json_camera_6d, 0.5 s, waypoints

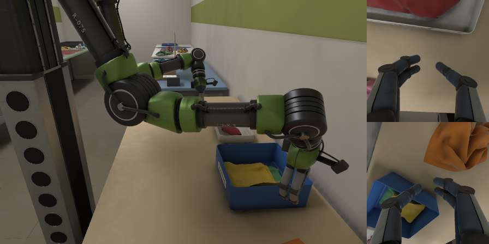R 267 170 563, 0 91 41, -70 29 -65, 23, tips 0 -21 146, 12 19 146, -12 20 147. L 87 -71 1133, 9 91 41, 5 40 -91, 30, tips 0 24 145, 12 -23 146, -12 -23 146. Base. Camera 524, 0 -91 -40
{"right": {"position": [0.267, 0.170, 0.563], "rotation": [0.710, 0.289, -0.642, -0.704, 0.288, -0.649], "gripper": 0.023, "thumb": [0.000, -0.021, 0.146], "index": [0.012, 0.019, 0.146], "middle": [-0.012, 0.020, 0.147]}, "left": {"position": [0.087, -0.071, 1.133], "rotation": [0.995, -0.101, 0.009, 0.049, 0.403, -0.914], "gripper": 0.030, "thumb": [0.000, 0.024, 0.145], "index": [0.012, -0.023, 0.146], "middle": [-0.012, -0.023, 0.146]}, "base": [0.000, 0.000, 0.000]}

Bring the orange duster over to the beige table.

{"right": {"position": [0.278, 0.231, 0.545], "rotation": [0.420, 0.362, -0.832, -0.907, 0.170, -0.384], "gripper": 0.023, "thumb": [0.000, -0.021, 0.146], "index": [0.012, 0.019, 0.146], "middle": [-0.012, 0.020, 0.146]}, "left": {"position": [0.087, -0.071, 1.134], "rotation": [0.995, -0.104, 0.007, 0.049, 0.401, -0.915], "gripper": 0.030, "thumb": [0.000, 0.025, 0.145], "index": [0.012, -0.024, 0.146], "middle": [-0.012, -0.024, 0.146]}, "base": [0.000, 0.000, 0.000]}
